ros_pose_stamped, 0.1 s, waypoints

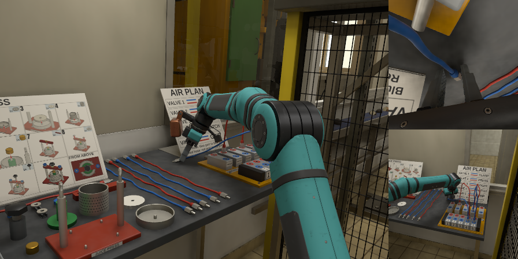R 856 -507 24, 35 24 -91, -55 83 0, 25. Base. Camera 99 385 402, 61 -76 -22, -78 -63 4
pose: {position: {x: 0.8561, y: -0.5069, z: 0.0240}, orientation: {x: -0.281, y: 0.935, z: 0.064, w: 0.206}}
gripper: {position: 0.0247}
base: {forward: 0.0000, left: 0.0000, turn_left: 0.000}

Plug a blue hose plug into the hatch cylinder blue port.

pose: {position: {x: 0.8561, y: -0.5071, z: 0.0248}, orientation: {x: -0.281, y: 0.935, z: 0.063, w: 0.207}}
